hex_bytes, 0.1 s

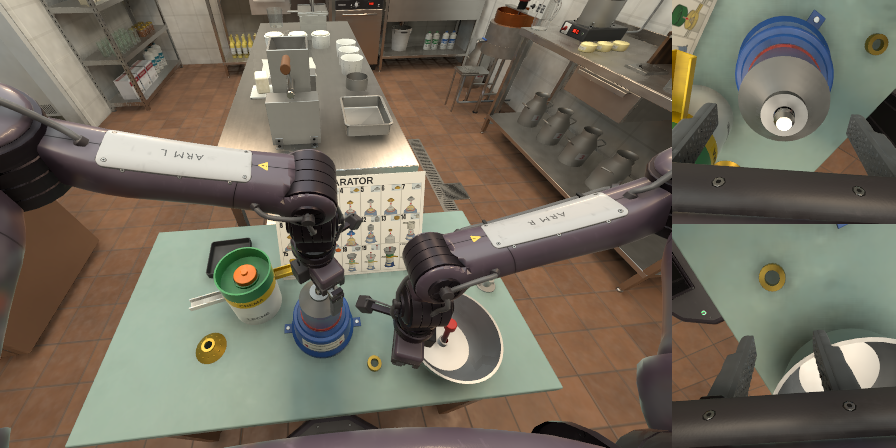R 132 587 174, 0 100 0, 24 0 97, 48. L -35 502 267, 0 100 0, 57 0 -82, 110. Base. Camera 718, 0 75 66, 100 0 0

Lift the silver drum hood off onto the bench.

80080080080080080090F8017FA890800800800000800800800
